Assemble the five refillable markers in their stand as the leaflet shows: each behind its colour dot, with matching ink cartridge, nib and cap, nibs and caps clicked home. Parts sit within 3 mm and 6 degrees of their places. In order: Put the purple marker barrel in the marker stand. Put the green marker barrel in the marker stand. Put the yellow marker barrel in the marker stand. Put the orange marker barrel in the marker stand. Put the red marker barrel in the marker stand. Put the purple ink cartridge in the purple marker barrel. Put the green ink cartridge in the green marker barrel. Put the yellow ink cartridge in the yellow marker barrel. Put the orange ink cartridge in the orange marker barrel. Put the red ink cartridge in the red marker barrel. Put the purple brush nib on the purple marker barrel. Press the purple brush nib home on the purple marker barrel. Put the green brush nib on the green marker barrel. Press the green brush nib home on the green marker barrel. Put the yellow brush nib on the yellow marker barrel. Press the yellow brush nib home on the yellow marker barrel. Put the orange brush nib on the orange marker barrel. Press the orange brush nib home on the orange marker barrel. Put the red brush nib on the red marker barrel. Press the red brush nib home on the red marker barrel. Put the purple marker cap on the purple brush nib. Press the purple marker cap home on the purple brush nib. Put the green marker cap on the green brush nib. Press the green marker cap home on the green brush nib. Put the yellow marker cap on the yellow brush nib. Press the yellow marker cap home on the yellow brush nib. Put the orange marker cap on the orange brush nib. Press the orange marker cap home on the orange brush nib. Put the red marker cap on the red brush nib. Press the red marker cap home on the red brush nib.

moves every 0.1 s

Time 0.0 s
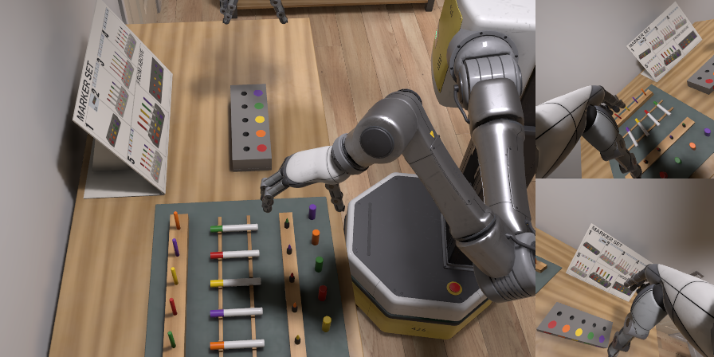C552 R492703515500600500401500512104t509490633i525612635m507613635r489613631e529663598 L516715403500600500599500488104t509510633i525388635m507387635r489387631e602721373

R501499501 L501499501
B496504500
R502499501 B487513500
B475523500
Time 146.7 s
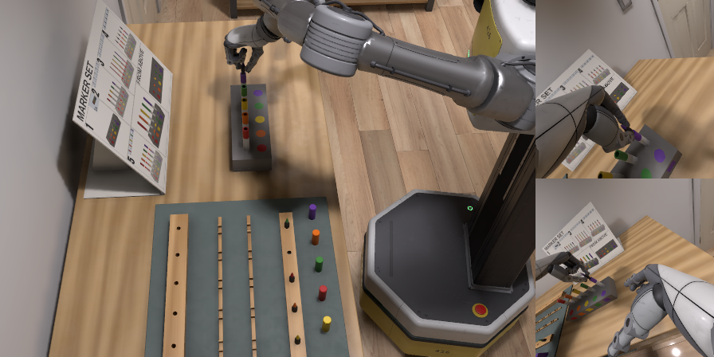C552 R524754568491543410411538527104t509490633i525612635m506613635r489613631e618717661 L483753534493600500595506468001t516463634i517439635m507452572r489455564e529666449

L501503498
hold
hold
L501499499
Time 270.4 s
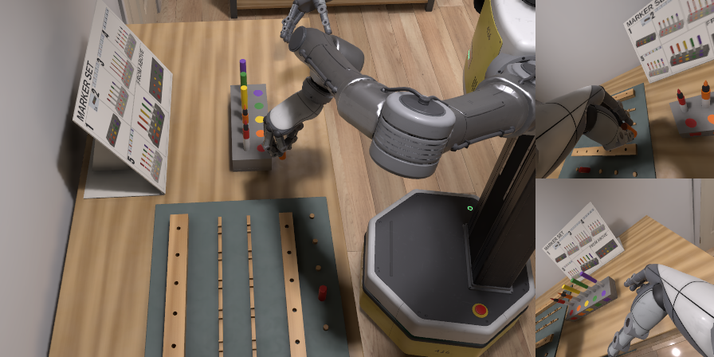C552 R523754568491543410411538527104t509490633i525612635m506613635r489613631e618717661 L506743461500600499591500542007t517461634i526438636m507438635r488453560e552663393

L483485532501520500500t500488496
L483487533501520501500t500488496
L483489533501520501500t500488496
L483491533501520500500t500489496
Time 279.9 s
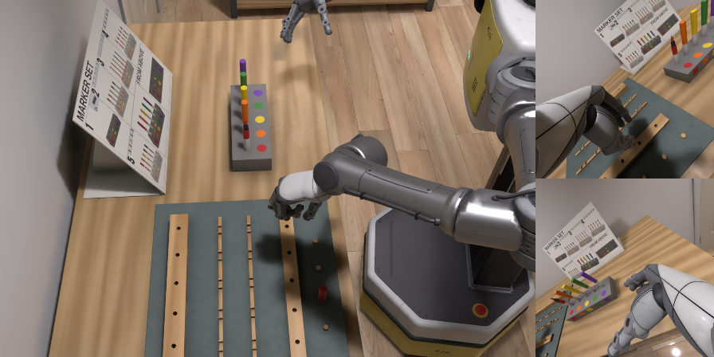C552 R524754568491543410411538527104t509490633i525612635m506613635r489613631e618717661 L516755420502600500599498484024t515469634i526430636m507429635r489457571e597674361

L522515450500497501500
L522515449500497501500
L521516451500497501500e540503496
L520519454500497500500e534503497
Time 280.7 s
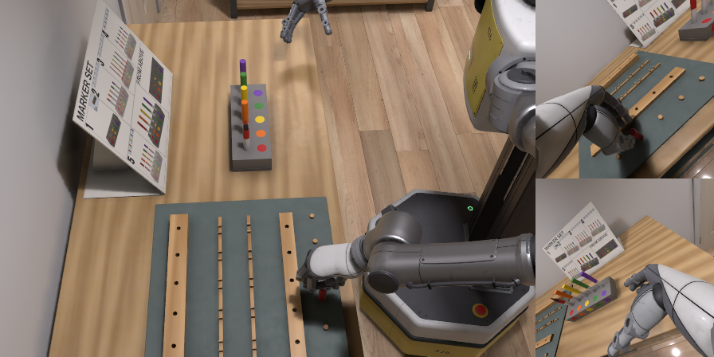C552 R523754568491543410411538527104t509490633i525612635m506613635r489613631e618717661 L528770392501600500599499489024t515469634i526430636m507429635r489457571e621675358

hold
L502498500
hold
hold
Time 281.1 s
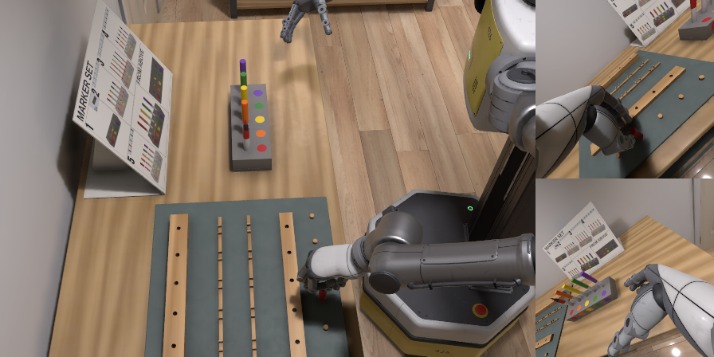C552 R524754568491543410411538527104t509490633i525612635m506613635r489613631e618717661 L528770392500600500599500489024t515469634i526430636m507429635r489457571e621675358

hold
L500499501
L500499502
hold
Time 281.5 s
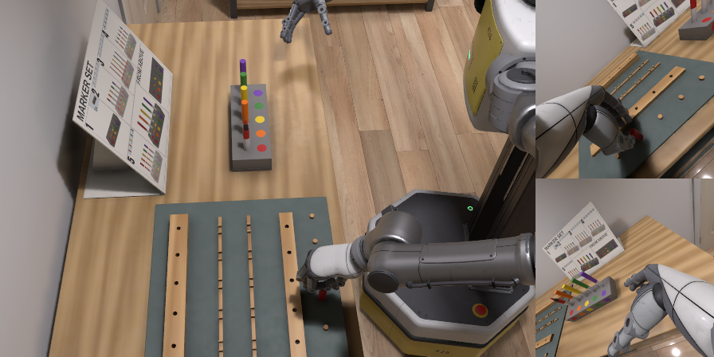C552 R523754568491543410411538527104t509490633i525612635m506613635r489613631e618717661 L528770392500600500599500489024t515469634i526430636m507429635r489457571e621675358

hold
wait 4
L501505500
L500512500500499501500
L500517500
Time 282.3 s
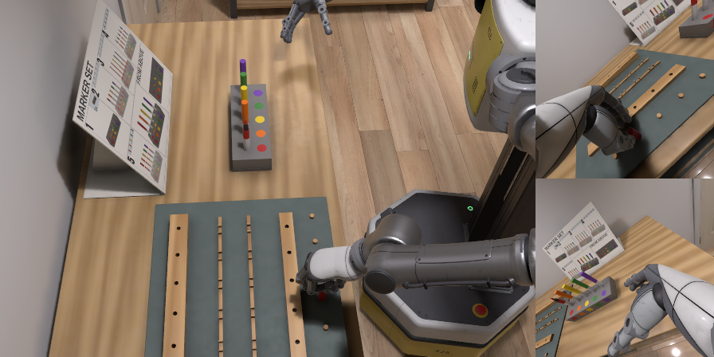C552 R524754568491543410411538527104t509490633i525612635m506613635r489613631e618717661 L528773392500600500599500489024t515469634i526430636m507429635r489457571e619676358

L501517500t500498500i500503500m500501500
L502512500t501495500i500506500m500505500
L501505500t501495500i500507500
Lt501495500i500507499m500505500
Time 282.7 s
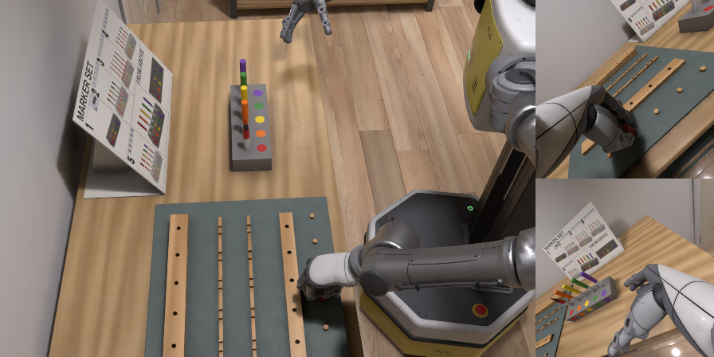C552 R523754568491543410411538527104t509490633i525612635m506613635r489613631e618717661 L528778392500600500599500490013t516464634i526436636m507434635r489457571e615676358

L501499500t501495500i500507499m500505500
Lt501495500i499506500m500505500
Lt500500499i499500500m500505500
Lt500496499i499502499m500501499
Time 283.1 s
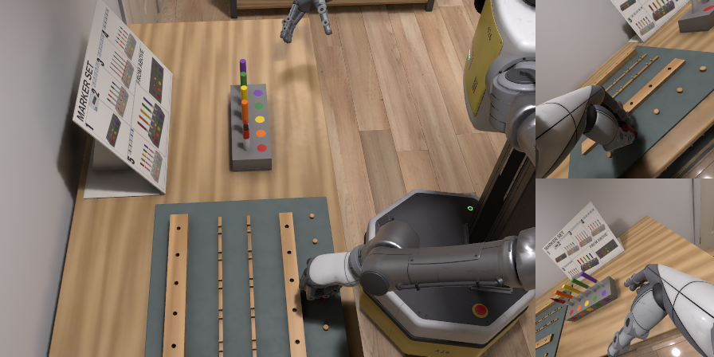C552 R524754568491543410411538527104t509490633i525612635m506613635r489613631e618717661 L528778392500600500599500490010t516464635i526439636m507438636r489457571e615676358

Lt501491497i499504498m500502498r500500498
L501498500t501489497i499506498r500500497
L501491501t501490497m500503499r500500497
L501483501t501491498r500500497
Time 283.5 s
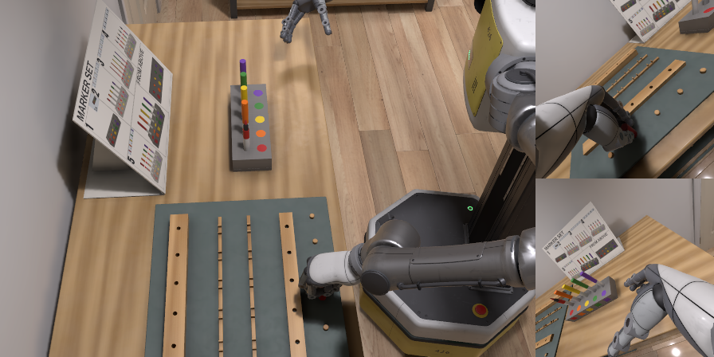C552 R523754568491543410411538527104t509490633i525612635m506613635r489613631e618717661 L528776392500600500599500490008t516462634i526439636m507437635r489456568e616676358

L499473504t501491498r500500497
L497468510500501500500t500492498r500500497
L491467524500502500500t500491497r500500497
L485470538500503500500
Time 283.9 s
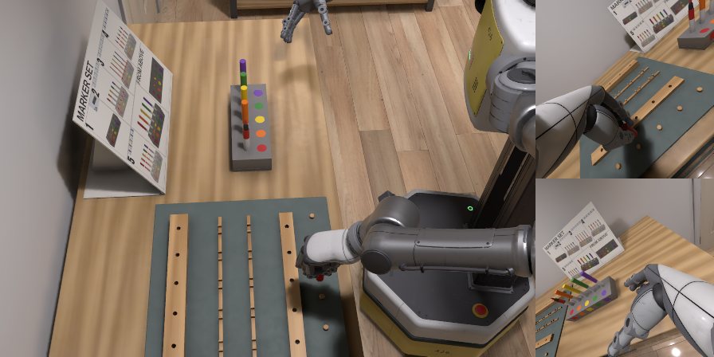C552 R524754568491543410411538527104t509490633i525612635m506613635r489613631e618717661 L525763398499600500599501488008t516462634i526439636m507437635r489456564e620675359

L481475546500503500500t501490497m499504498r500499497
L480479549500503500500t501489497i498507498
L480480550500503500500t501488497m500505498r500499498
L481480550500503500500t500489496i498508497r500499498
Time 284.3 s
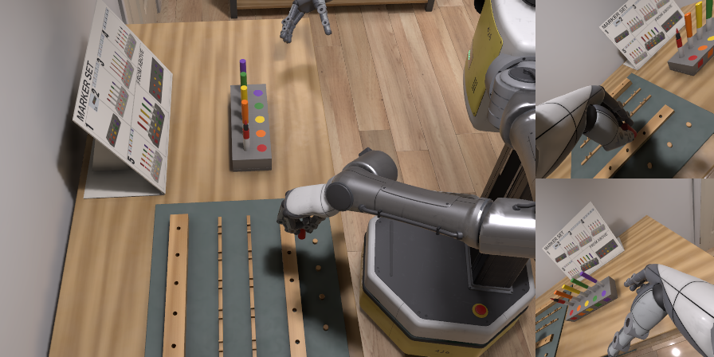C552 R523754568491543410411538527104t509490633i525612635m506613635r489613631e618717661 L516755418500600500599500484007t517462634i526438636m507438635r489455561e605675360

L481481550500504500500t500489496r500499499e452494513
L481481550500504501500t500489496r500498499
L480480549500503501500t500490497i499506498m499503499
L481481549500503500500t500492498i499505498
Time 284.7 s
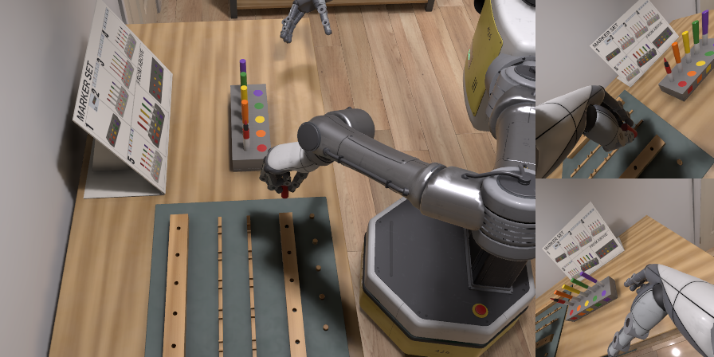C552 R523754568491543410411538527104t509490633i525612635m506613635r489613631e618717661 L507747439500600500598500479007t516462634i526439636m506438635r489453560e586672366

L480481550500503500500t500492498
L480481550500504501500t500492498
L480483550500504501500t500491498m500502499e456490533
L480484550501503501500t500491498e458490536
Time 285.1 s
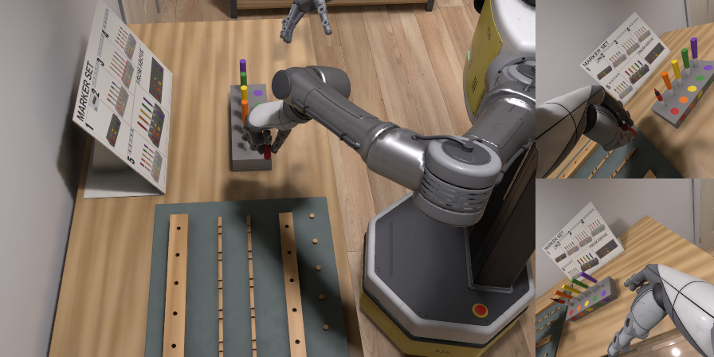C552 R523754568491543410411538527104t509490633i525612635m506613635r489613631e618717661 L498740459500600499597500474007t516462635i526439636m506438635r489453560e567668377

L480487551501503501500t500491498e460492538
L480491550500503501500t499491497i499506498
L481495548500503501500t499490497m500504498
L483499543500503501500t499489496i498507498
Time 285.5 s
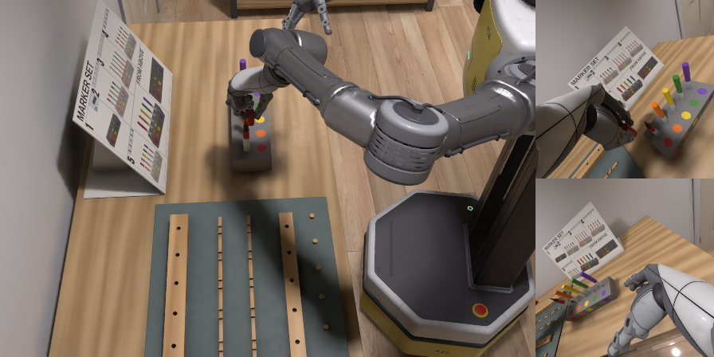C552 R523754568491543410411538527104t509490633i525612635m506613635r489613631e618717661 L489737480500600499595500470007t517462635i527439636m506438635r489453560e551666393

L489507529t499489496
L494512516501501501500t499489496i498508497
L498510505t499489496
Lt499489497
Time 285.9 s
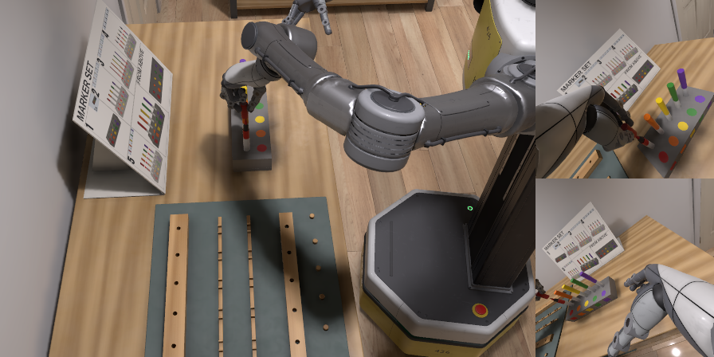C552 R523754568491543410411538527104t509490633i525612635m506613635r489613631e618717661 L486741487499600500595501469007t517461634i526439636m506438635r489453560e544668400

Lt499489497
Lt499489497i498507498
L501499499500500500500t499489497
Lt499489497
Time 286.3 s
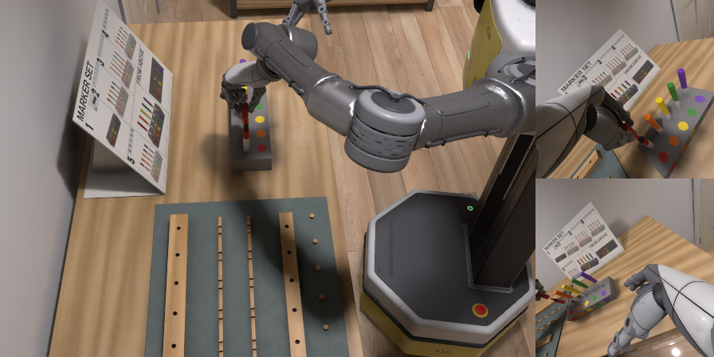C552 R524754568491543410411538527104t509490633i525612635m506613635r489613631e618717661 L486741486499600500595501469007t517462634i526439636m506438635r489453560e544668400

Lt499489496
Lt499489496
Lt498489496
Lt498489497
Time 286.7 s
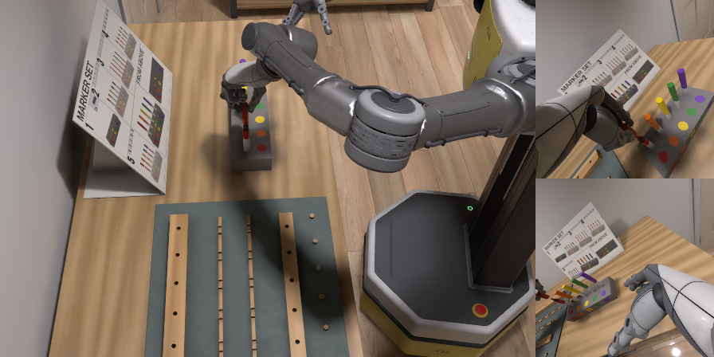C552 R524754568491543410411538527104t509490633i525612635m506613635r489613631e618717661 L486741486499600500595501469007t517461634i526439636m506438635r489453560e544668400

Lt498489497
Lt498489497
Lt498489497
Lt498489496
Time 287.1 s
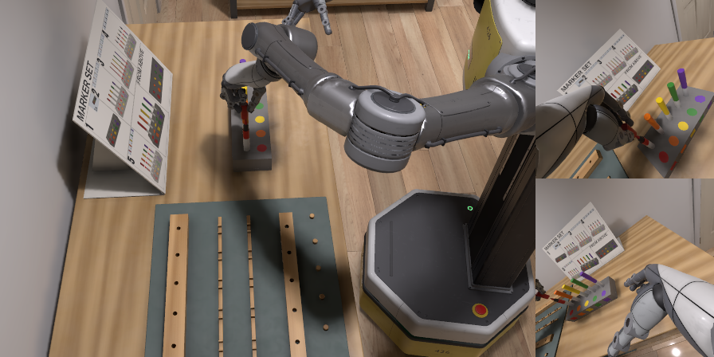C552 R524754568491543410411538527104t509490633i525612635m506613635r489613631e618717661 L486741486499600500595501469007t517462635i526439636m506438635r489453560e544668400

Lt498489496
L502499498t498489496i498508497
Lt498489497
Lt497489497
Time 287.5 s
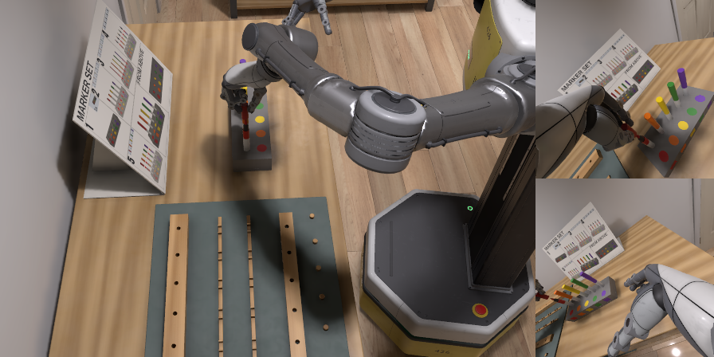C552 R524754568491543410411538527104t509490633i525612635m506613635r489613631e618717661 L486741486499600500595501469007t516462634i526439636m506438635r489453560e544668400

Lt497489497
Lt497489496
L501500499t497489496
L501500498502500500500t497489496
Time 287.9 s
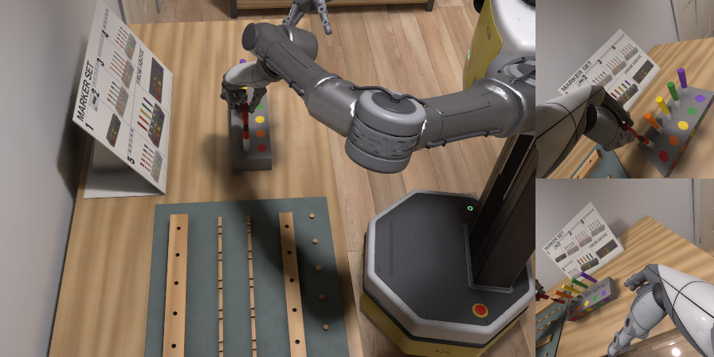C552 R524754568491543410411538527104t509490633i525612635m506613635r489613631e618717661 L486741486499600500595501469007t517462634i526439636m506438635r489453560e544668400

L502501497503500500500t497489496
L502502497504500501500t497489497m501503499
L502503498504500501500t497489497
L502506499t497489497
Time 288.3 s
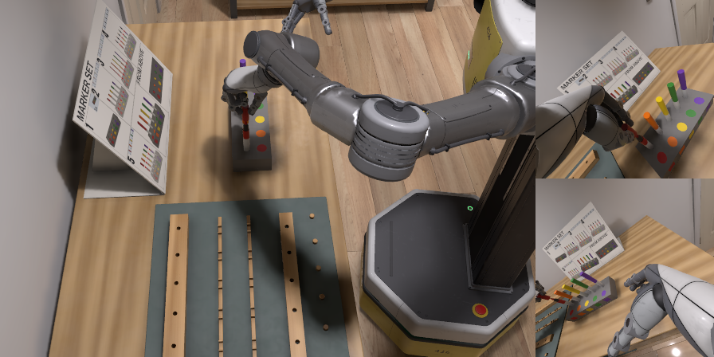C552 R524754568491543410411538527104t509490633i525612635m506613635r489613631e618717661 L487742485498600505595503469007t516462634i526440636m507438635r489453560e545669397

L501510499t497489496
L501513499501500500500t497488496
L501514499t497489496
L501512499t497489497e496504504
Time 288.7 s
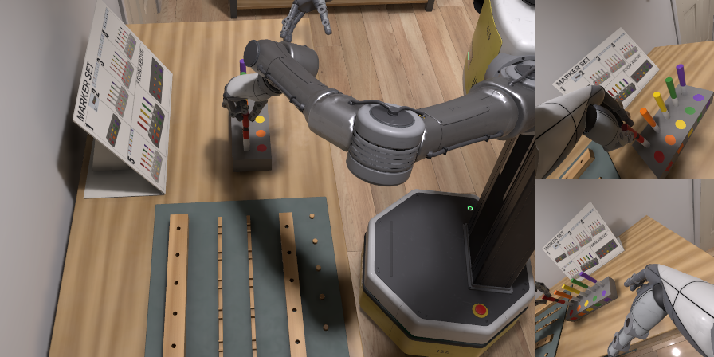C552 R523754568491543410411538527104t509490633i525612635m506613635r489613631e618717661 L487748485498600506595504469007t516462634i526439636m507438635r489453560e545672397

L501510499t497489497
L501506500t497489497
L502504500t497491497i499505498m500502499
L501502499t499497499i500502499m500501499
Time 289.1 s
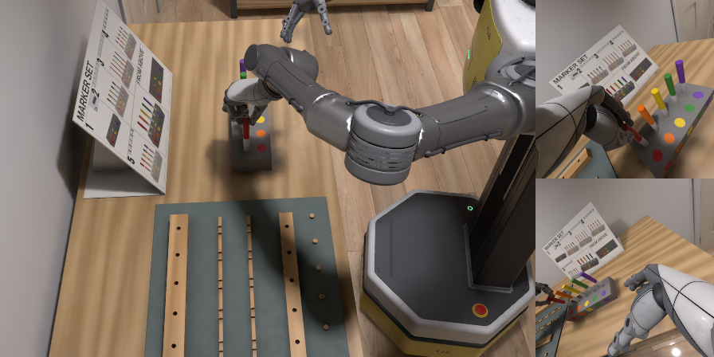C552 R524754568491543410411538527104t509490633i525612635m506613635r489613631e618717661 L487750486498600506595504469007t516462634i526439636m507438635r489453560e544673398

Lt500501500i500499500m500499500
L501500499
Lt500501500i499499500m500499500
Lt500501500m500499500
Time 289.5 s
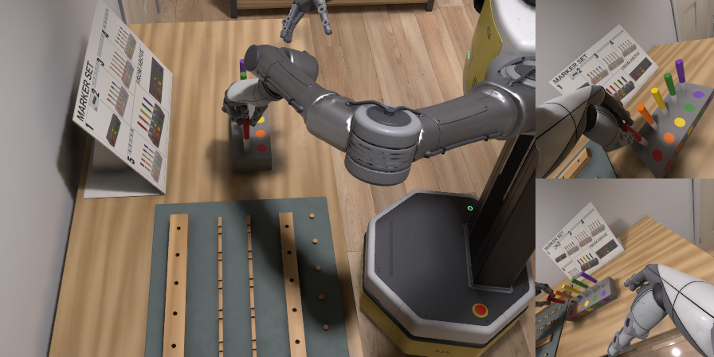C552 R524754568491543410411538527104t509490633i525612635m506613635r489613631e618717661 L487750486498600506595504469011t516464635i526437636m507436635r489453560e544673398

Lt500503500i500497500m500496500
Lt499506499i500491499m500493500r500501503
Lt499505500i500492500r500503506
Lr500503507
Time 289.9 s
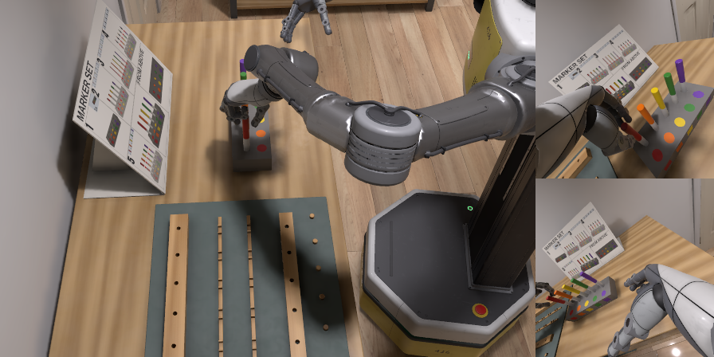C552 R524754568491543410411538527104t509490633i525612635m506613635r489613631e618717661 L487751485498600506595504469024t515470634i526430635m507430635r489455565e544673398

L501498499r500502507
L501492500498500499500
L501486500497500498500t500499500r500500503
L500484501497500496500
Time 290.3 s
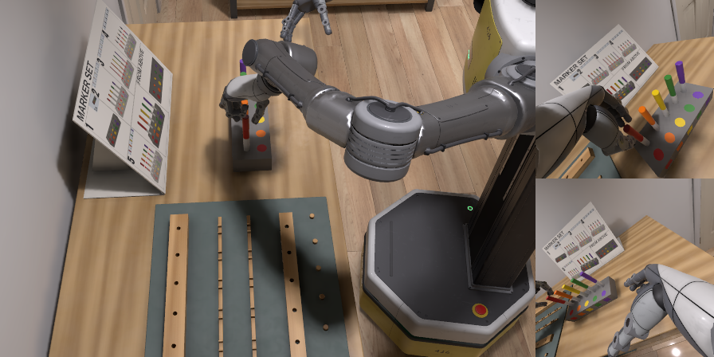C552 R523754568491543410411538527104t509490633i525612635m506613635r489613631e618717661 L487748486500600504595502469025t515470635i526429636m507429635r489457570e544671398

L498485501496500496500
L493491503496500496500
L487496504497500497500
L487500504498500498500
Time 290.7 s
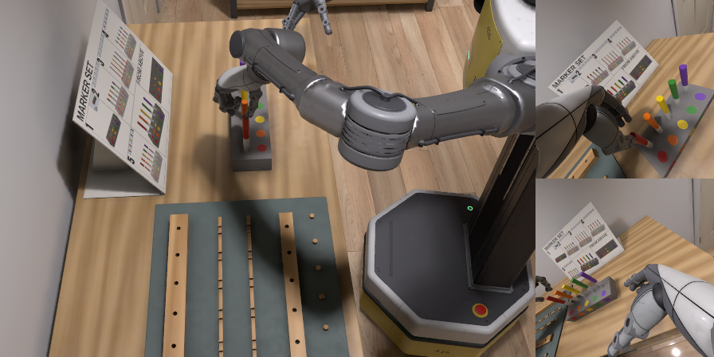C552 R524754568491543410411538527104t509490633i525612635m506613635r489613631e618717661 L483744487506600499595494469024t515469635i526429636m507429635r489457571e542670402

L490502502
L495505501
L499508499
L500510497
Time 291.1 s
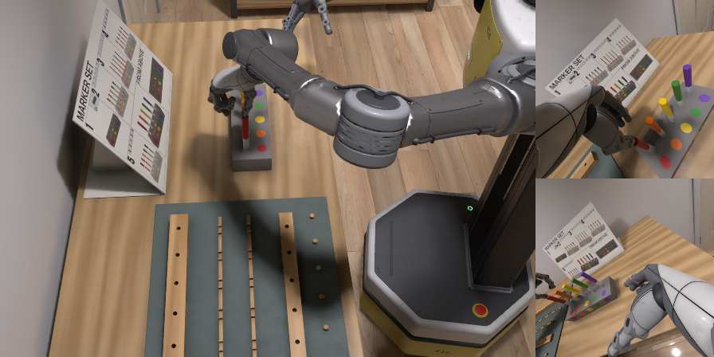C552 R524754568491543410411538527104t509490633i525612635m506613635r489613631e618717661 L481745488506600498595494469023t515469634i526429636m507429635r489457571e540671405

L500514496
L499515497t500501500
L499517496t500502500
Lt499503501
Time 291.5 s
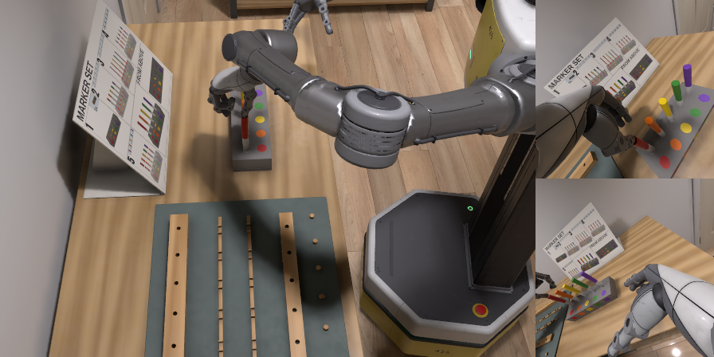C552 R524754568490542410411538527104t509490633i525612635m506613635r489613631e618717661 L481746488507600499595493469023t516468633i526429636m507429635r489457571e539672405

L500515496
L501510497
L502503498
L502497498t500502501
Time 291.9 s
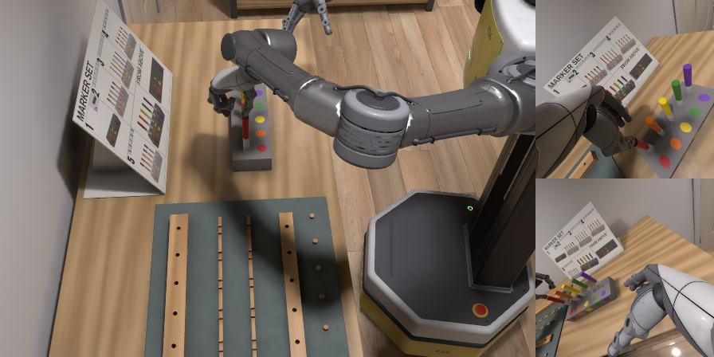C552 R523754568491543410412538527104t509490633i525612635m506613635r489613631e618718661 L481746488507600498595492469025t515470634i526429636m507429635r489457571e539672405

L502492498t500501501
L503491499
Lt500499500
Lt500498499
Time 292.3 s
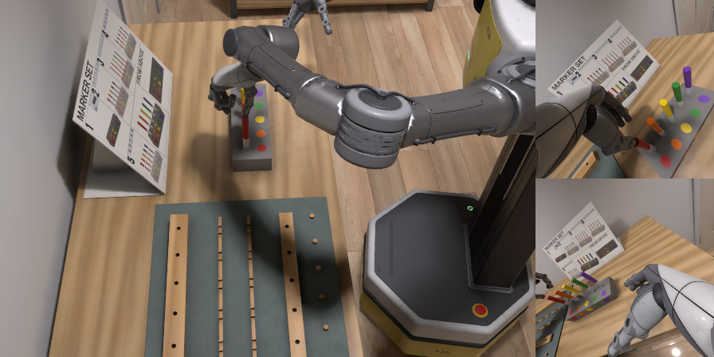C552 R524754568491543410411538527104t509490633i525612635m506613635r489613631e618717661 L481743488506600498595494469025t515471635i526429636m507429635r489457571e540671404

hold
hold
hold
L504491496e503494499
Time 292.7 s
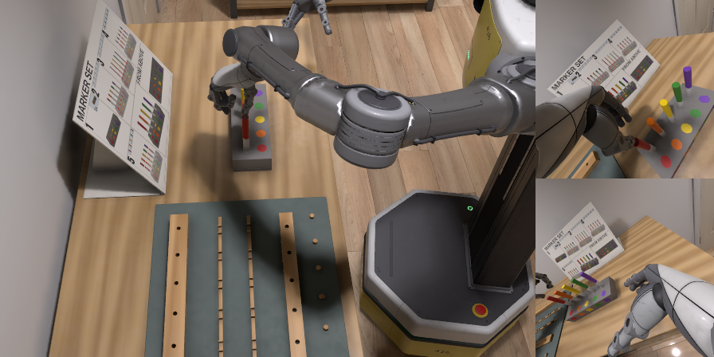C552 R523754568491543410411538527104t509490633i525612635m506613635r489613631e618717661 L481743487506600498595494469024t515469634i526429636m507429635r489457571e540671404

L508482492t500502500i500498499m500498500
L516472483t499506500i500495499m500494500
L523467475t499509500i500492500m500491500
L527463470t498510500i500490500m500490500
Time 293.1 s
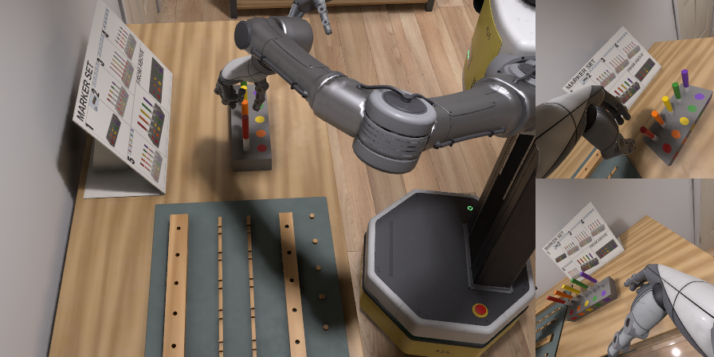C552 R524754568491542410411538527104t509490633i525612635m506613635r489613631e618717661 L488732480505600498595494469038t514476634i526422635m507422635r489457571e547665397

L528464469t499507500
L523471475i500496500
L517480483
L509489492t500501500
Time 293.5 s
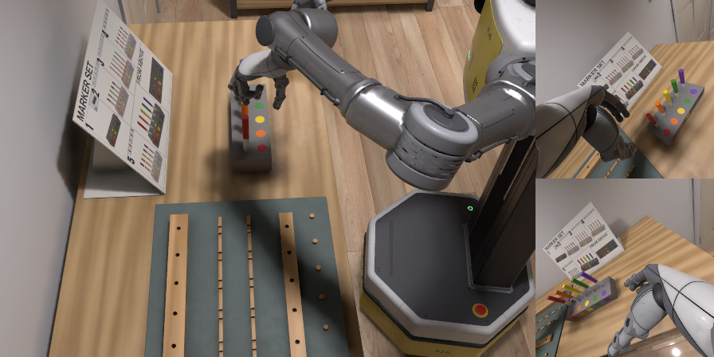C552 R524754568491543410411538527104t509490633i525612635m506613635r489613631e618717661 L497721471505600498595495469049t513482634i526417635m507417635r489457571e558662388

hold
L501499499
hold
hold
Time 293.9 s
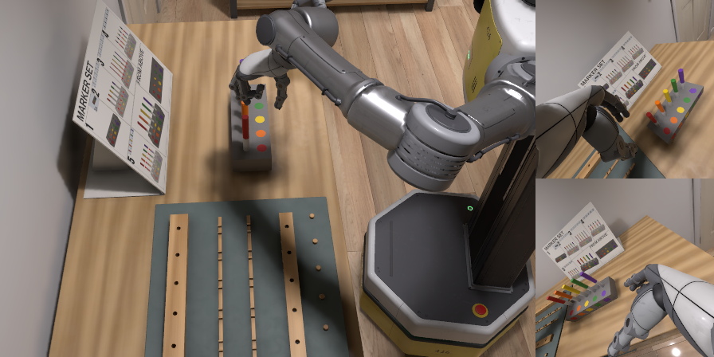C552 R523754568491543410411538527104t509490633i525612635m506613635r489613631e618717661 L497721471506600498595494469049t513482634i526417635m507417635r489457571e559662387

hold
hold
hold
hold
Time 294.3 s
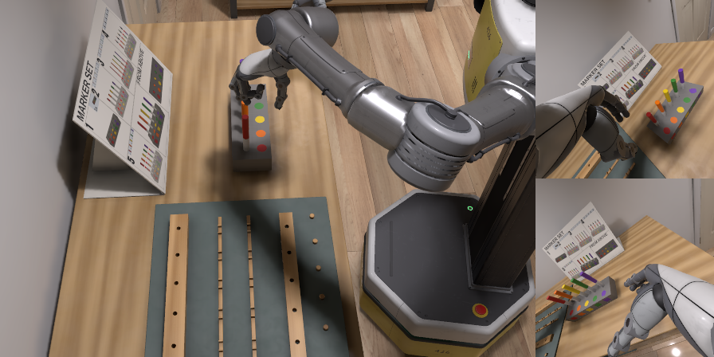C552 R523754568491543410411538527104t509490633i525612635m506613635r489613631e618717661 L497721471506600498595494469049t513482634i526417635m507417635r489457571e559662387

hold
hold
hold
hold
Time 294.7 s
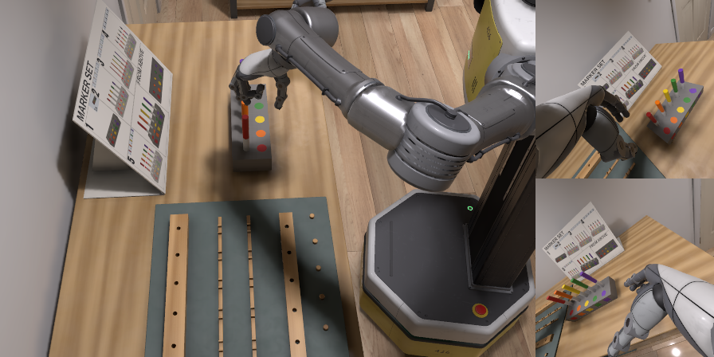C552 R523754568491543410411538527104t509490633i525612635m506613635r489613631e618717661 L497721471506600498595494469049t513482634i526417635m507417635r489457571e559662387

done
